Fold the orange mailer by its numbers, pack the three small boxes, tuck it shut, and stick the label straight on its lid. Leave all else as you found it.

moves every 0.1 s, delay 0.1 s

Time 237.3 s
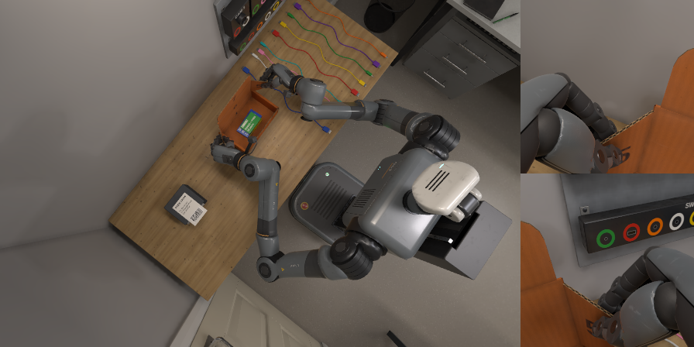C585 R500773358434575493482493598000t517539624i524555626m506553624r487546620e614785334 L464772307484575565598506518000t517462623i524446626m506448624r488455620e509768196

R497502485500510502500t502516494r500499500 L513503509502490501500i499511495m500503499e503509519
R495502486499508502500 L512503510501492500500e503508519
R493502486499507501500 L511503511501493500500e503506519
R492502487500505501500 L509503512501495500500t500486495m500501500r500500499
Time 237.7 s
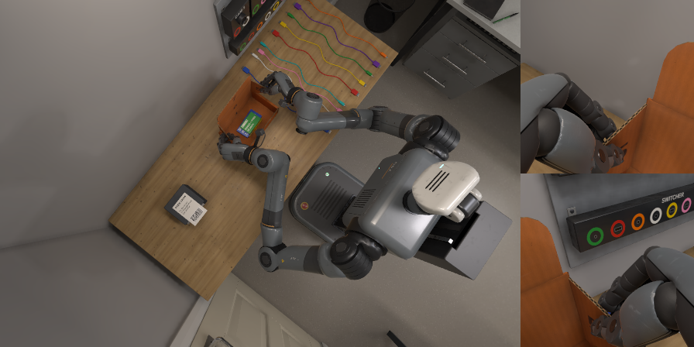C585 R499773354432573503498493600000t519540624i524558627m506552624r488545620e610786329 L468773310473573563594507532000t519462623i524444626m506450624r488454621e510772203

R491503488500502501500t499515494m500500499 L508503512500497500500
R495506487501500502500 L510506508501500501500
R502512486502498504500 L513512502503502504500
R507516486503497505500t497513495i498480493m500499500 L515517497504503505500t497487495i499517494
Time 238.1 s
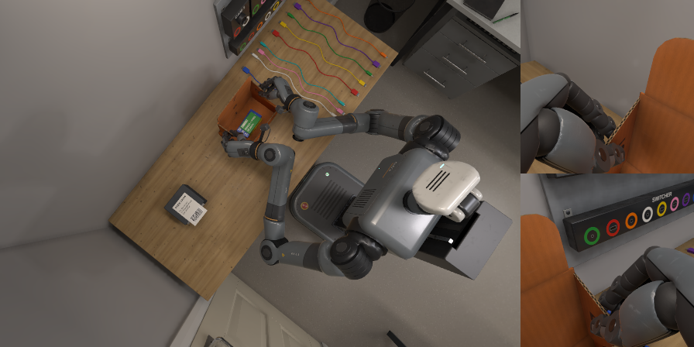C585 R499774351429570509503491600000t520540623i525561628m506553623r488545620e611788326 L471774311467570564592510537000t520462623i525441626m506449624r488454620e512774205

R507518487504497505500 L515519496504503505500
R505519490503497505500 L512519498503503504500
R503520491503497505500e523503500 L509520499503503504500e506503486
R502520493503497504500 L507521499503503504500
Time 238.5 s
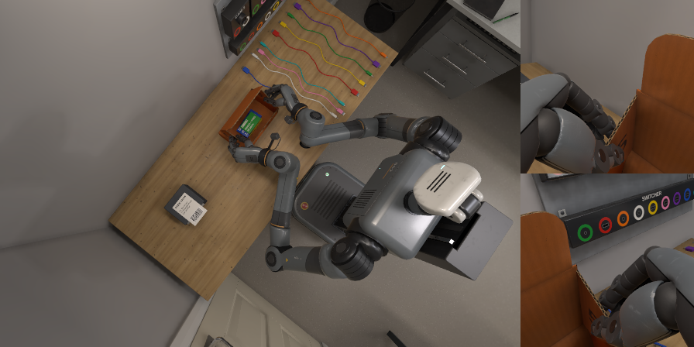C585 R504779348423563512504485599001t519540624i525561627m506553624r488545620e619790324 L476778308462563568591515538001t519462623i525440627m506449624r488454620e515776200

R501520495502497503500 L506521500502503503500
R499516496501497502500 L504517501501502502500
R498510497 Lt497487495m500500499
L501506504
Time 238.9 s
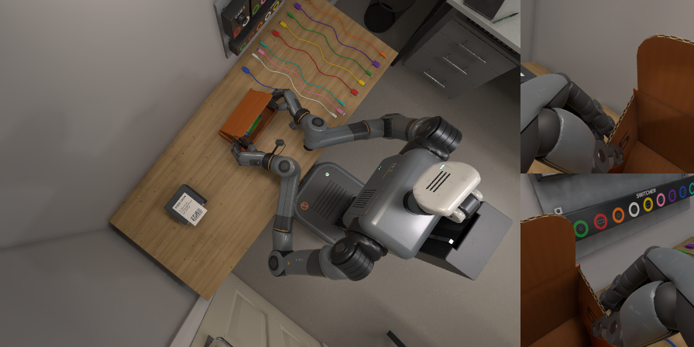C585 R506784346420558515504481598001t518539624i525561627m506553624r488545620e627791324 L477784306458558570590519539001t518462623i525441626m506449624r488454620e518777195

hold
hold
Rt499514495i498478493m500500501 L501504504t499493498i499509498m500500501
L502504503498503499500t501500500i500501500m500500501
Lt500501500i500499500m500499500r500499500
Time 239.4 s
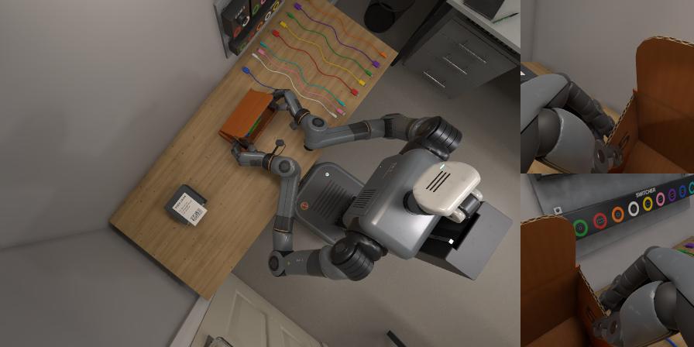C585 R506784346420558514504481598002t517539624i525560627m506553625r488545620e627791324 L478784306458558570590519538002t518463623i525440627m506448624r488454620e518777194

R495503497t499514495m500496498 L501503502t499501500i500500499m500498499r500498500
L501502501499502499500t499502499i500500499m500497499r500497500
L501501500t499502500i500500499m500497500r500496500
L502500497t499509500i501495498m500489501r499486501
